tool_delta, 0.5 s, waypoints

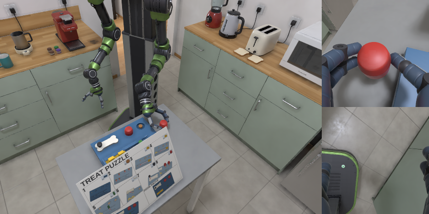R -466 1105 1117, -33 92 -20, -93 -29 21, 126, tips 0 -75 146, 12 74 147, -12 74 147. L 50 897 753, 71 57 -41, -59 16 -79, 40, tips 0 29 145, 12 -27 146, -12 -30 146. Base. Camera 1826, 3 71 70, 100 -4 0

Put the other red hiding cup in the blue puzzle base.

R500500500t500500500i500500500m500500500 L448556407468506523485t500488497i500508498m500513497 B500500500
